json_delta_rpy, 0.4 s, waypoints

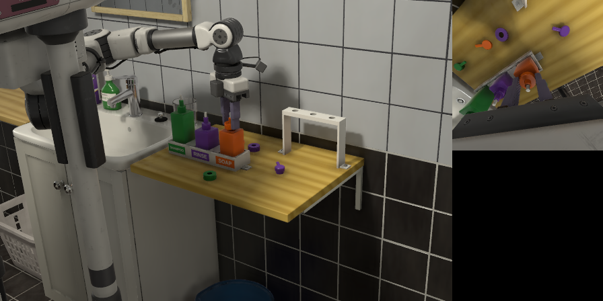R 608 -219 835, 0 0 -100, -55 -83 0, 31. Base. Camera -685 -855 1363, 82 42 -39, 43 -90 -5

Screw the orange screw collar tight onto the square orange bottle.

{"arm": {"position": {"x": 0.2, "y": -0.6, "z": 0.0}, "rotation": {"roll": 0.0, "pitch": 0.0, "yaw": 8.1}, "grip": 0.00}, "base": {"forward": -0.5, "left": 0.1, "turn_left": 0.0}}
